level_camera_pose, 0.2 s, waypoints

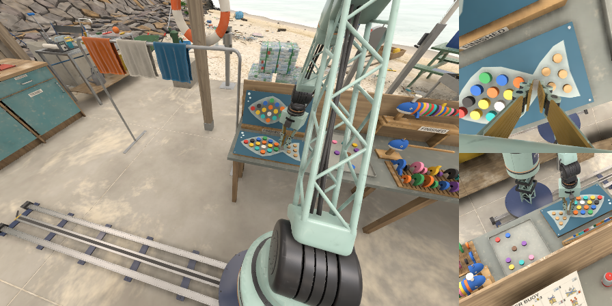R 353 714 744, 0 100 0, 73 0 -69, 14. Base. Camera 772, 0 73 68, 100 0 0
R588678436500600500573500431014 B500500500

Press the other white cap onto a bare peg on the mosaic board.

R588683436500600500573500431013
